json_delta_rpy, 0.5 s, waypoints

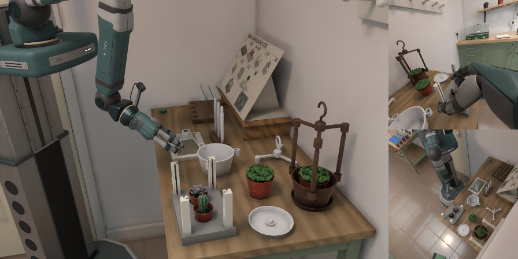R 515 -9 187, 61 48 -63, 62 -78 1, 70, tips 15 4 125, 24 88 126, 6 89 125. Base. Camera 940 -798 652, -37 82 -43, 92 39 -5

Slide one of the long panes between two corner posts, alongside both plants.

{"arm": {"position": {"x": -19.8, "y": 121.6, "z": 48.0}, "rotation": {"roll": -3.7, "pitch": 4.3, "yaw": 18.2}, "grip": 0.29, "thumb": {"thumb_x": -0.3, "thumb_y": 19.2, "thumb_z": 0.0}, "index": {"index_x": 0.0, "index_y": -24.7, "index_z": 0.0}, "middle": {"middle_x": 0.0, "middle_y": -24.0, "middle_z": 0.0}}}
